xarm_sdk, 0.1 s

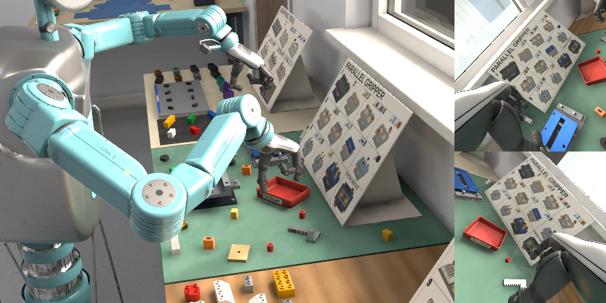R 560 -181 128, 1 0 -100, 94 34 1, 49, tips 16 1 124, 15 86 121, 6 44 74. L 575 235 192, 0 0 -100, -94 33 0, 30, tips 16 -16 107, 16 -78 108, 6 -44 74. Base. Camera 296 -1359 773, 11 90 -42, 99 -15 -6
right.set_servo_cartesian([560.5, -181.0, 127.7, 179.5, 0.0, 109.9])
right.set_gripper_position(436)
right.move_thumb(15.5, 0.7, 124.3)
right.move_index(15.4, 86.2, 120.9)
right.move_middle(5.9, 43.6, 74.4)
left.set_servo_cartesian([574.6, 235.1, 192.3, 179.9, 0.1, -109.6])
left.set_gripper_position(263)
left.move_thumb(15.8, -16.0, 106.9)
left.move_index(16.1, -77.7, 107.6)
left.move_middle(5.9, -43.7, 74.0)
base.move(0.0, 0.0, 0.0)

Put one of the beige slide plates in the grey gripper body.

right.set_servo_cartesian([537.0, -197.2, 118.0, 179.5, -0.1, 102.3])
right.set_gripper_position(335)
right.move_thumb(15.5, 9.9, 114.7)
right.move_index(15.8, 79.8, 109.9)
right.move_middle(6.0, 43.6, 75.0)
left.set_servo_cartesian([574.5, 235.0, 192.4, 179.9, 0.2, -109.5])
left.set_gripper_position(264)
left.move_thumb(16.2, -15.6, 107.3)
left.move_index(15.7, -78.3, 107.3)
left.move_middle(5.9, -42.9, 74.1)
